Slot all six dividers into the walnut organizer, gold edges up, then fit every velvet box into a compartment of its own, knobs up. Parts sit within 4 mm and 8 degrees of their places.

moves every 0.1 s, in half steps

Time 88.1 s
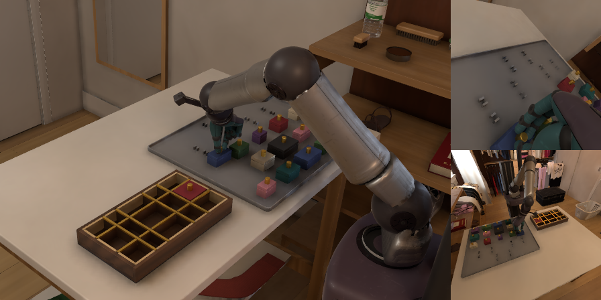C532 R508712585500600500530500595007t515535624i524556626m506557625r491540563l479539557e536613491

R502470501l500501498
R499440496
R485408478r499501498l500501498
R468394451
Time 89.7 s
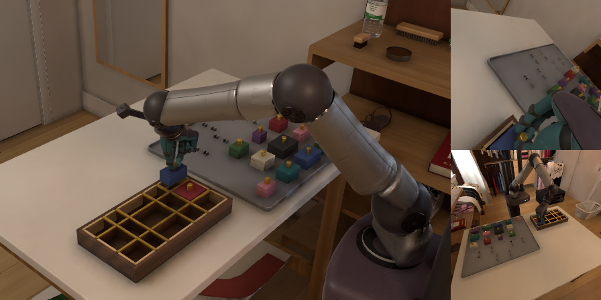C532 R479700544500600500528500596006t515535624i524556626m506557625r490541560l479541554e538611467

hold
hold
R502502501501496503500e506494502
R502506501505492504500t500506499i499495499r500501499e507494498
R504514501
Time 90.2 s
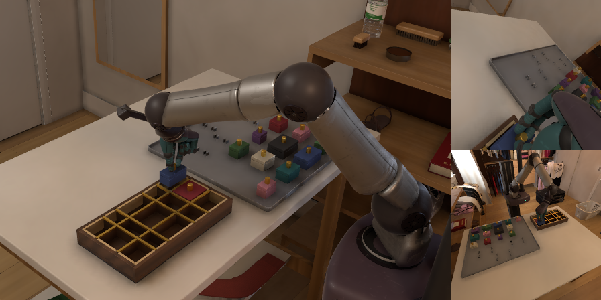C532 R479701544499600501525499597007t515535625i524556626m506557625r490541559l479541554e539611468

R504522501
R504520501
Rt500506498i500497498
Rr500500501
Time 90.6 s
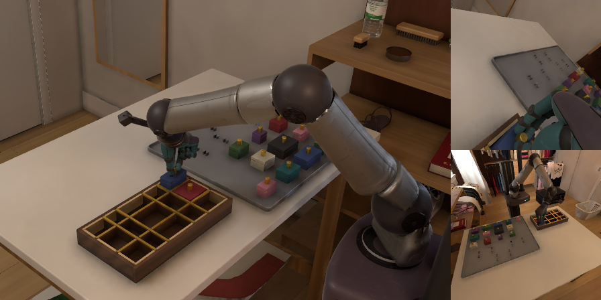C532 R479704544499600502524498597006t514535625i524556626m506557625r490542559l479541554e538611467

Rl500500501
Ri499497499
hold
R502504501500502500500
R502514501497504501500
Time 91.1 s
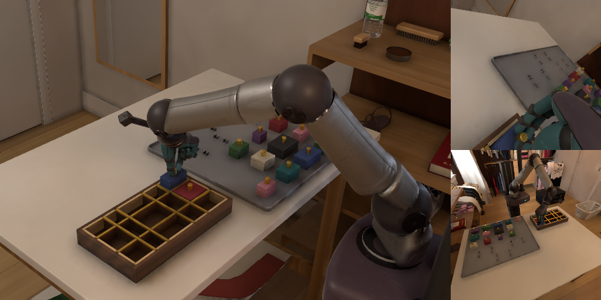C532 R479704544499600502524498597007t514535624i524556625m506557625r490541560l478541554e538611467

R502526501
R502532501497504501500
R503530499
Rt501506499
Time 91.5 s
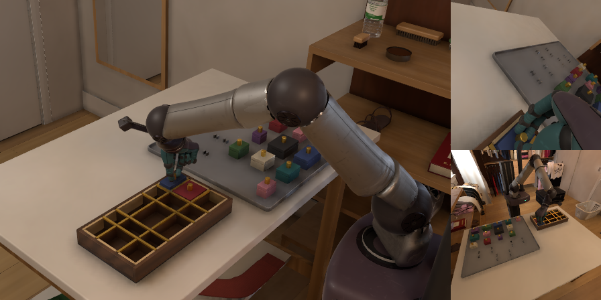C532 R479709544498600501526499596007t514535624i524556625m506557625r490541560l478541554e536613468

hold
hold
hold
Rt500505498m500498499
R504492501t500502500i500499500m500499500
